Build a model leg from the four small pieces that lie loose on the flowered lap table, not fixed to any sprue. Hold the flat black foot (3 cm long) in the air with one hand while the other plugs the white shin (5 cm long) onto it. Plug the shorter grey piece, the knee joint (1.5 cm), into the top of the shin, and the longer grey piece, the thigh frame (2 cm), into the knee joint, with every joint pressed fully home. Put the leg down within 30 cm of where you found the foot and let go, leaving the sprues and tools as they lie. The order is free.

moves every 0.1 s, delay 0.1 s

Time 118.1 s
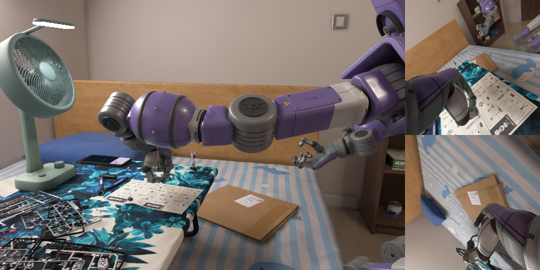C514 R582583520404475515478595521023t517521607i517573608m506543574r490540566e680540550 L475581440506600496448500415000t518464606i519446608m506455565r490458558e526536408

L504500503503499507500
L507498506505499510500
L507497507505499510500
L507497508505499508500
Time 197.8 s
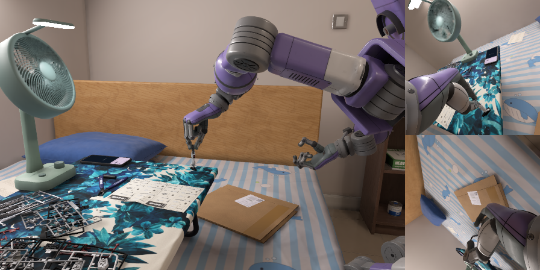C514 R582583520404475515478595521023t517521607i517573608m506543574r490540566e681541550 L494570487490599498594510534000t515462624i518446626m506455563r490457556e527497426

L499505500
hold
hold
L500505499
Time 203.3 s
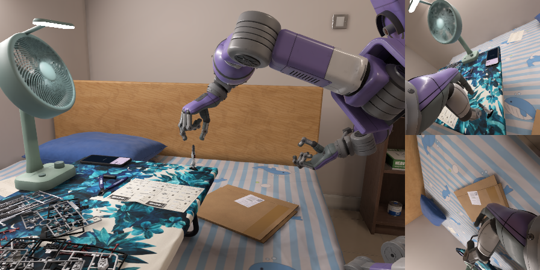C514 R582583520404475515478595521023t517521607i517573608m506543574r490540566e681541550 L494560487494600499594506534024t515480624i515426625m507456574r490460566e527495424

L536484484509500503500e500506467
L540488482510501503500
L539490482510501503500
L535493484508500503500
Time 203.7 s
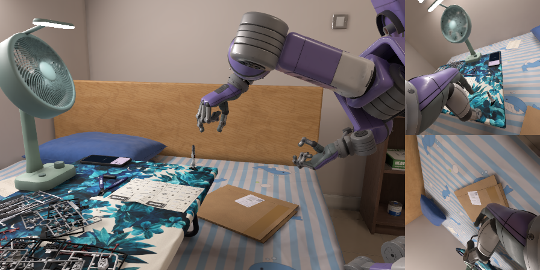C514 R582583520404475515478595521023t517521607i517573608m506543574r490540566e681541550 L509554480490599512594506533025t515481624i515426625m507456574r490460566e528496411

L528495488506500502500
L521496491505500501500
L514497493504500501500
L506499497
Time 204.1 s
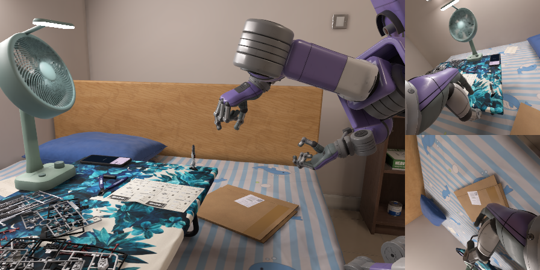C514 R582583520404475515478595521023t517521607i517573608m506543574r490540566e681541550 L520551476486597521594506534025t515481624i515426625m507456574r490460566e529499403

hold
hold
hold
hold
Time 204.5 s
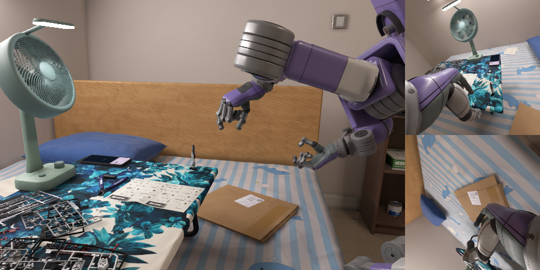C514 R582583520404475515478595521023t517521607i517573608m506543574r490540566e681541550 L521551475486597522594506534025t515481624i515426625m507456574r490460566e529500402

hold
hold
hold
hold
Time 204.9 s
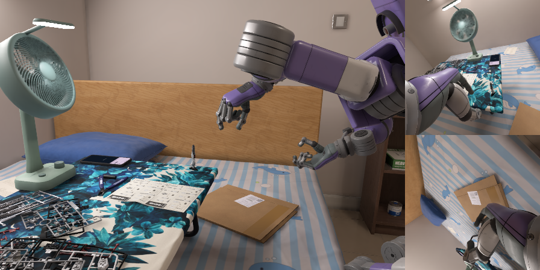C514 R582583520404475515478595521023t517521607i517573608m506543574r490540566e681541550 L521551475486597522594506534025t515481624i515426625m507456574r490460566e529500403

done
